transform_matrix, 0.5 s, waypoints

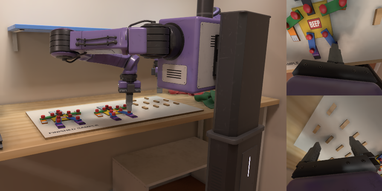R 417 -160 87, 0 0 -100, -70 71 0, 94. L 340 118 42, 1 0 -100, -50 -86 -1, 0. Base. Camera -518 834 321, 72 -67 -19, -68 -73 1
right matrix: -0.714 -0.700 -0.003 0.417 -0.700 0.714 0.002 -0.160 0.001 0.003 -1.000 0.087; gripper: 0.094
left matrix: 0.863 -0.505 0.008 0.340 -0.505 -0.863 0.003 0.118 0.006 -0.007 -1.000 0.042; gripper: 0.000
base: 0.000 0.000 0.000

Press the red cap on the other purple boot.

right matrix: -0.714 -0.700 -0.005 0.419 -0.700 0.714 0.001 -0.160 0.003 0.005 -1.000 0.086
left matrix: 0.863 -0.505 0.001 0.350 -0.505 -0.863 0.004 0.120 -0.001 -0.004 -1.000 0.050
